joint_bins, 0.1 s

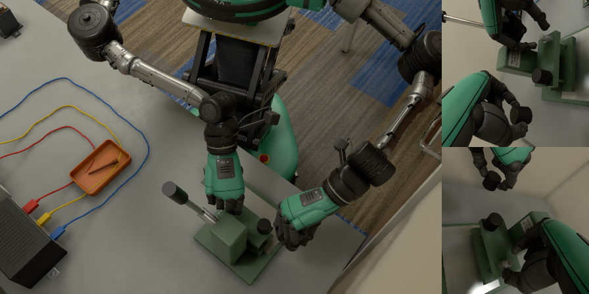R joints 91 1 -88 80 -132 67 -121, 536 184 115, 6 3 -100, 89 44 7, 14, tips 15 27 124, 15 67 125, 6 44 73, -9 40 64, -21 39 59. L joints 46 67 -31 97 93 -55 -64, 584 324 142, 47 9 -88, -35 93 -10, 13, tips 14 -27 124, 15 -65 125, 7 -45 63, -10 -43 57, -22 -42 51. Torso joints 225. Base. Camera 853 309 958, -45 -20 -87, -35 94 -4

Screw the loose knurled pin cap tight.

130 133 130 135 130 132 129 36 128 128 128 128 128 128 128 128 128 128 128 128 128 128 128 127 130 127 134 122 131 139 0 128 128 128 128 128 128 128 128 128 128 128 128 128 128 128 128 128 128 128
